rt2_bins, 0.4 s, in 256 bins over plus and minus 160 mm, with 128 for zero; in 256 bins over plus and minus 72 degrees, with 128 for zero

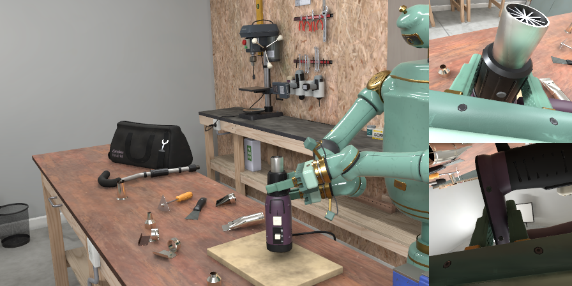R 533 -44 134, 87 -44 -22, 46 89 2, 18. L 611 98 222, 83 -46 -30, -49 -87 -1, 53. Base. Camera 1070 1270 613, -25 -95 -21, -96 26 -5

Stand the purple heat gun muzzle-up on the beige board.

0 128 128 127 128 128 128 255 128 128 127 128 128 128 156 128 128 128
